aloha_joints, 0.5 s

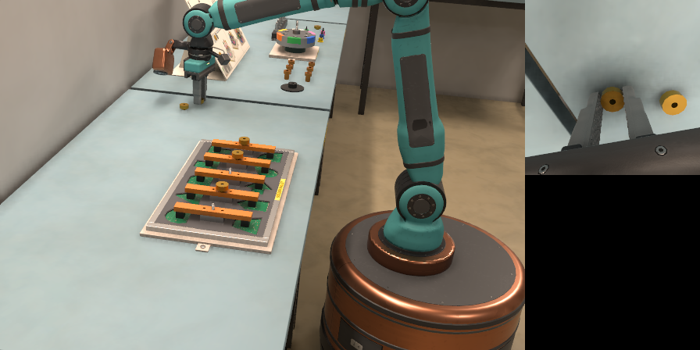R joints 4 8 100 0 72 11, 725 -53 16, -1 0 -100, 27 96 0, 24. Camera 462 1683 647, 4 -90 -44, -100 -7 6
[0.078, 0.144, 1.745, -0.003, 1.255, 0.199, 0.22]

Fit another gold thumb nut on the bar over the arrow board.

[-0.028, 0.095, 1.735, -0.005, 1.308, -0.006, 0.00]
